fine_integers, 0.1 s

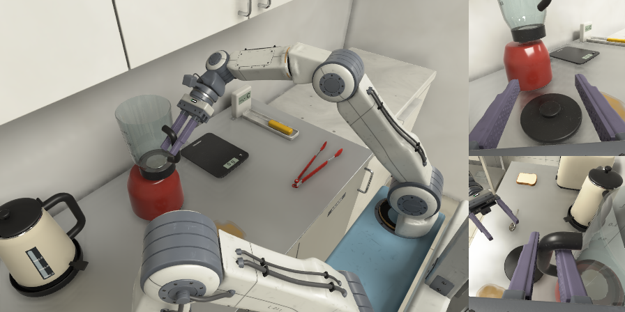R 778 129 310, -3 84 -55, 100 4 -1, 20. L 651 250 155, 75 -65 -12, -66 -75 -2, 75. Camera 238 493 832, 50 -56 -66, -75 -66 -1
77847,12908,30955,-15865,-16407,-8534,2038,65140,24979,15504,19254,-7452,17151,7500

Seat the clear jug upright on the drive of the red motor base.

80369,14147,30535,-16058,-16371,-8961,0,67193,23594,11098,19329,-7191,17179,7500
